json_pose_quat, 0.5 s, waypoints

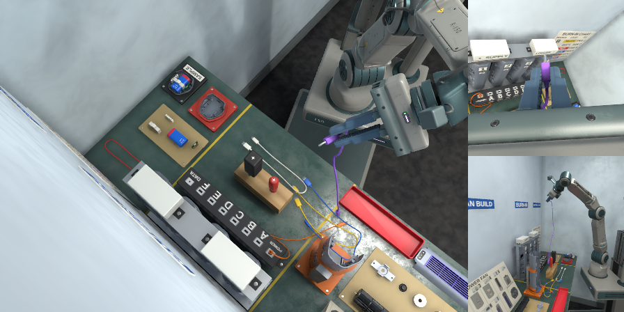R 509 -20 721, 41 -74 -53, -53 -67 52, 10. Camera 804 -52 1351, -30 -17 -94, -37 93 -5
{"arm": {"position": [0.509, -0.020, 0.721], "rotation": [0.369, 0.856, -0.175, 0.317], "gripper": 0.010}}

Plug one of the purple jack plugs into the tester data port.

{"arm": {"gripper": 0.000}}
